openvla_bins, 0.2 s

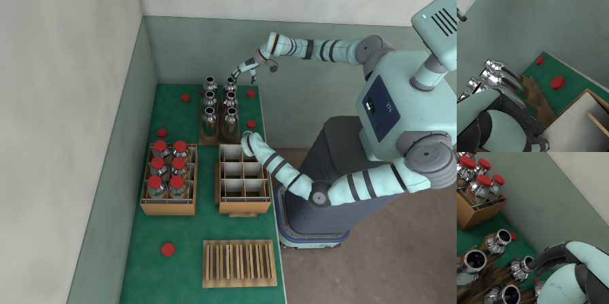R 66 -301 1119, -6 54 84, -100 -1 -6, 60, tips 13 3 105, 20 75 105, 5 76 105. L 82 -32 1151, -6 46 89, 9 89 -45, 0, tips 13 -32 105, 20 -43 106, 5 -45 106. Base. Camera 1086, 6 -54 -84

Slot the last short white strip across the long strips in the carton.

128 128 128 128 128 128 190 128 128 128 128 128 128 128 128 128 128 131 133 128 128 128 0 128 128 128 128 128 128 128 128 128 128 128 128
